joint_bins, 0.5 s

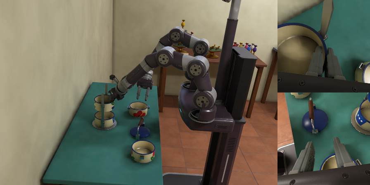R joints 15 -8 66 94 -119 -51 -146, 374 -114 152, 14 67 -73, 99 -17 4, 42. L joints -21 21 49 69 -94 -16 -106, 562 -70 153, 48 -48 -73, -73 -69 -3, 12. Torso joints 642. Base. Camera 366 1375 877, 2 -91 -42, -100 -4 5

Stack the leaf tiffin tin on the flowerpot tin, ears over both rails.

128 127 128 128 128 128 128 114 128 140 159 95 162 128 93 0 127 128 128 128
